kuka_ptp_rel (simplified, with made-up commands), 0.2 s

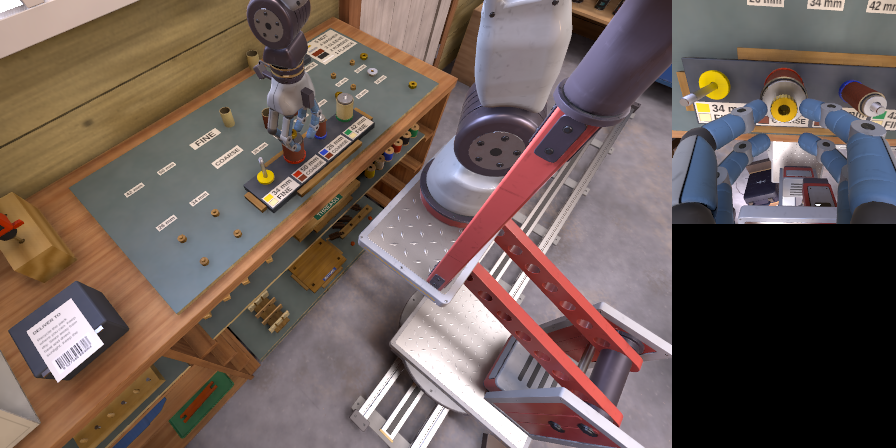R joints -21 14 135 0 31 108, 626 134 937, 0 0 -100, 6 -100 0, 28, tips 19 -22 147, 18 22 147, -18 22 146, -18 -22 146. Torso joints 408. Base. Camera 228 465 1444, 32 -38 -87, -75 -66 1

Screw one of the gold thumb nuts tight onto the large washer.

PTP_REL {A1 1.18, A2 -0.10, A3 0.14, A4 -0.22, A5 -0.11, A6 -25.28}
GRIP(28.8)
